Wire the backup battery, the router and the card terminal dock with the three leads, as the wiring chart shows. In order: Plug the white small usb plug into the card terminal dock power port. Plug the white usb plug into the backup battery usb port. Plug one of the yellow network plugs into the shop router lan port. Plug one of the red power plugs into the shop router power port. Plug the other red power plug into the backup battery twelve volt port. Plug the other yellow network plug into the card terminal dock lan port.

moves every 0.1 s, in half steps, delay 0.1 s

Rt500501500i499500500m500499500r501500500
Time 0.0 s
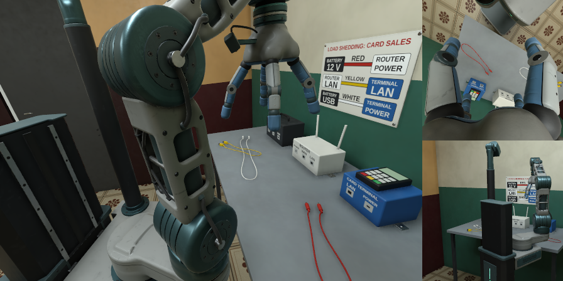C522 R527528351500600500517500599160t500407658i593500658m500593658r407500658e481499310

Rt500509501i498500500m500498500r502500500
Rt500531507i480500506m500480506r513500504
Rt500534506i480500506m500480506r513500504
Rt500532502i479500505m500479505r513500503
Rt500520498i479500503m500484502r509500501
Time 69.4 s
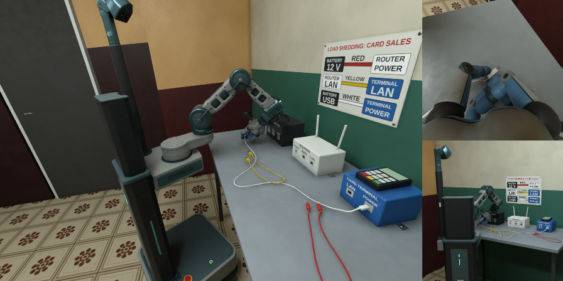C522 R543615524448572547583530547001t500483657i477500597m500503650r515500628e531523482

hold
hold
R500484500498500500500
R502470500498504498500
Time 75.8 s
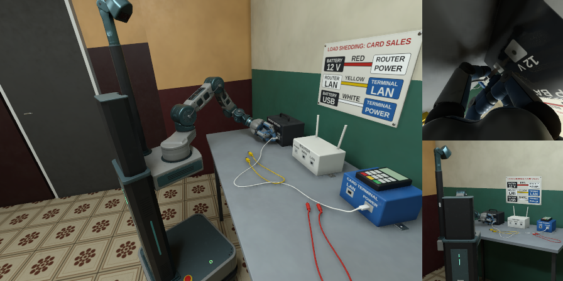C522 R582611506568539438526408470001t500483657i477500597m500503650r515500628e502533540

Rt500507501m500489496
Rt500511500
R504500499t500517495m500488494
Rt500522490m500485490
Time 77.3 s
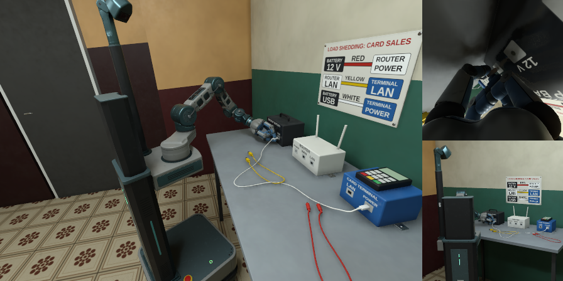C522 R583611506568540438526408470000t500482661i477500597m500501650r515500628e502534540

Rt500510492m500488490
Rt500516489m500486488
Rt500523487m500486489
Rt500526487
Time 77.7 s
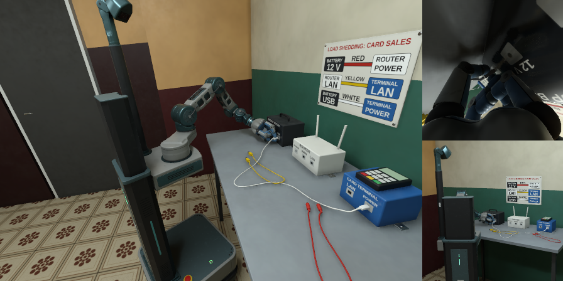C522 R584611506568539438526408470001t500479658i477500597m500499648r515500628e503534540

hold
R504502499
R502498498
R500498498
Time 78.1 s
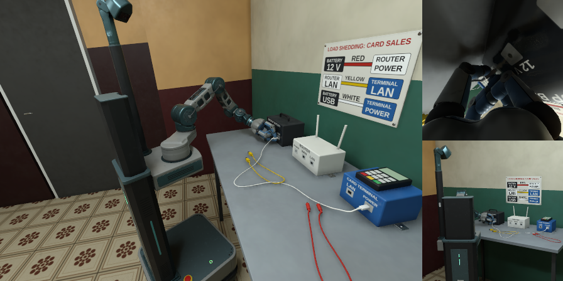C522 R584611507568540438526408470000t500482658i477500597m500501648r515500628e503534540

hold
hold
R502498498t500486499m500509507
Rt500489497m500512508
Rt500489497m500516509
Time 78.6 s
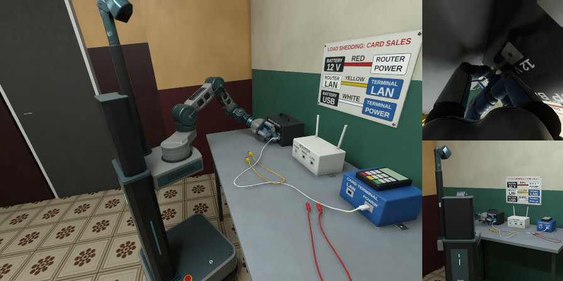C522 R584611506568540439526408470001t500480658i477500597m500501648r515500628e503533540

Rt500491499m500513507
Rt500499502m500503504
Rt500503502m500496501
R500500500t500506502m500492500
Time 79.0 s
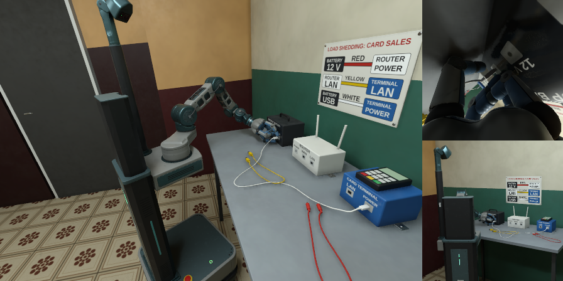C522 R584611506568540439526408470028t500468656i477500597m500515658r515500628e503533540

Rm500492499
Rt500502500m500495499
Rm500500499
Rm500502500
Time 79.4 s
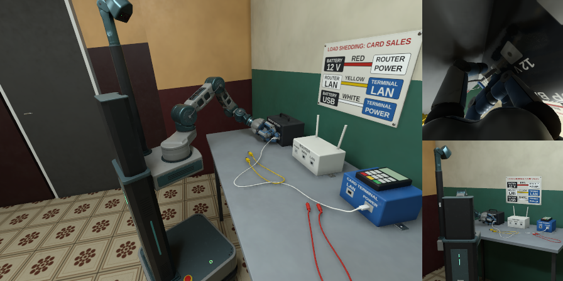C522 R584611506568540439526408470014t500474658i477500597m500507657r515500628e503533540

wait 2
R498500498m500501500
R495500497
R493502495
R495502495
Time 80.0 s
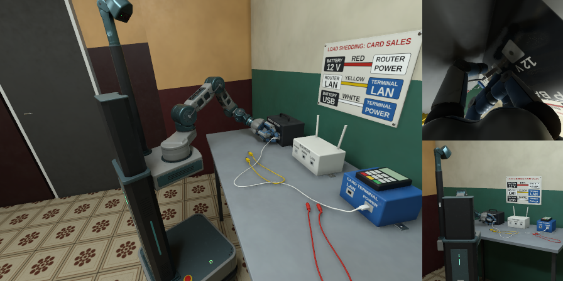C522 R584611506568540439526408470016t500474658i477500597m500509657r515500628e503533540

hold
hold
R498500500
hold
hold
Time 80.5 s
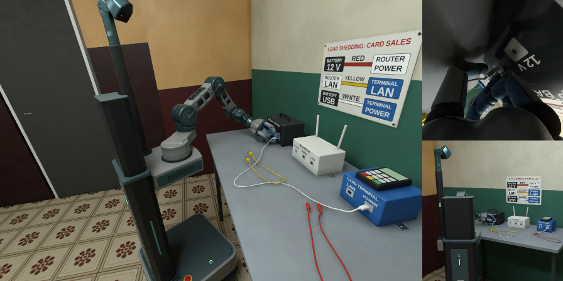C522 R583611505568540439526408470016t500474658i477500597m500509657r515500628e502533540

Rt500508500m500491494
hold
Rt500507500m500492494
Rt500506499m500492494
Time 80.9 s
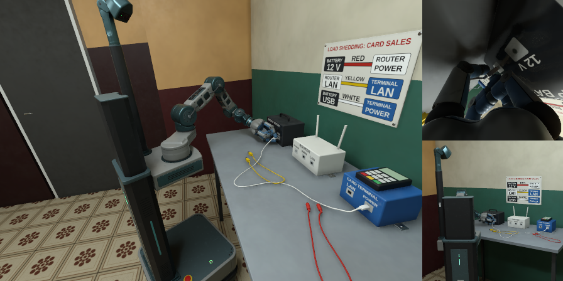C522 R583611505568540439526408470007t500479658i477500597m500504654r515500628e502533540

Rt500508498m500490493
Rt500511497m500488491
Rt500512495m500486490
Rt500513494m500484489
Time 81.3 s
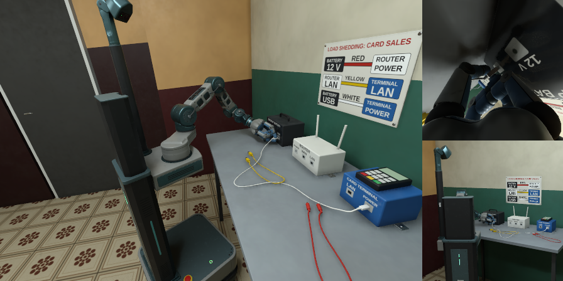C522 R583611505568540439526408470003t500481659i477500597m500504653r515500628e502533540

Rt500513492m500484488
hold
hold
hold
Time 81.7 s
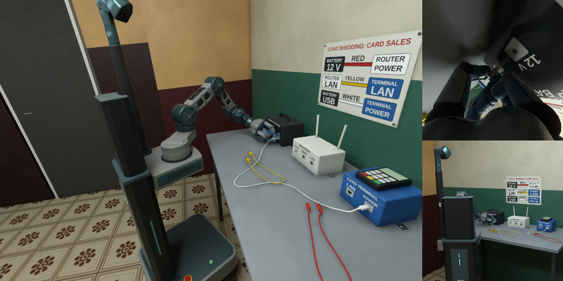C522 R583611505568540439526408470003t500481658i477500597m500503652r515500628e502533540

R500500500
Rt500512500m500489492
Rt500511501
hold
Rt500518495
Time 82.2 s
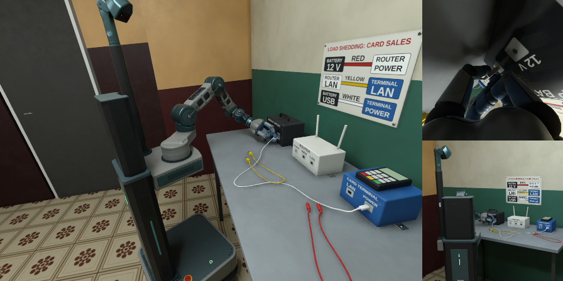C522 R583611505568540439526408470002t500483662i477500597m500504652r515500628e502533540

Rt500523490
Rt500524486
hold
Rt500502496
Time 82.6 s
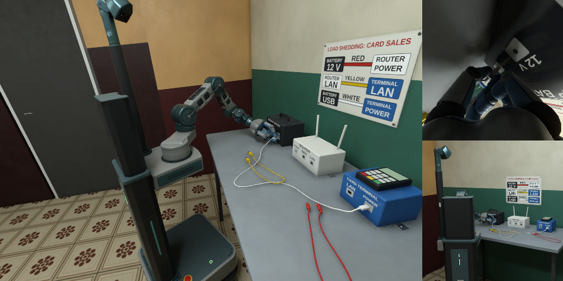C522 R583612505568540439526408470001t500486661i477500597m500507654r515500628e502533540

Rt500500496
Rt500499496
Rt500505494
Rt500515490
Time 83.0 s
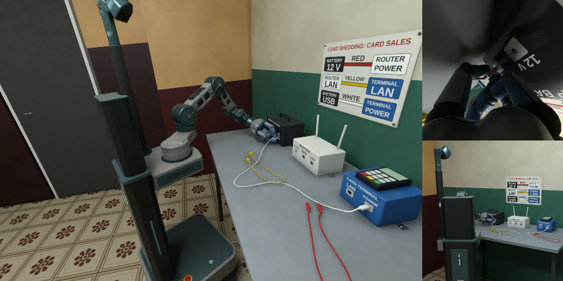C522 R583611505568539439526408470002t500480659i477500597m500501650r515500628e502533540

Rt500523488m500491493
Rt500523491
hold
Rt500509500
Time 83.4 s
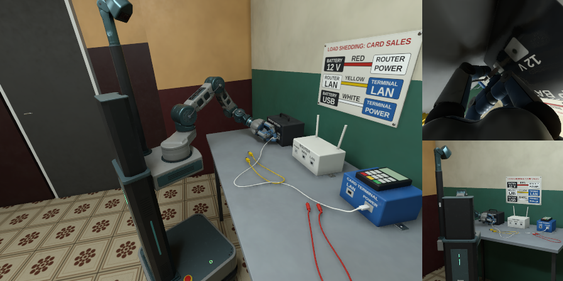C522 R583611505568540438526408470001t500483658i477500597m500504651r515500628e503533540

Rt500513497
R504498499t500516495
R508498501t500521490m500488492
R510498502t500523486m500488492
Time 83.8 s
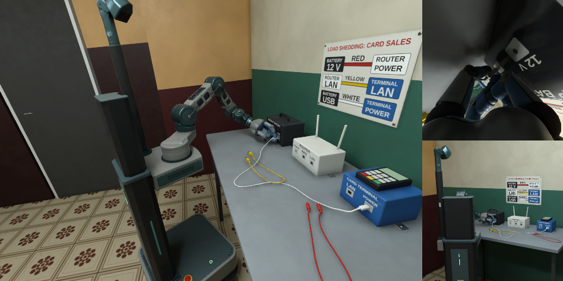C522 R583611505568540438526408470001t500484661i477500597m500504651r515500628e502533540

R512498502500500498500t500521487
R515498504
R517498504
R517498504
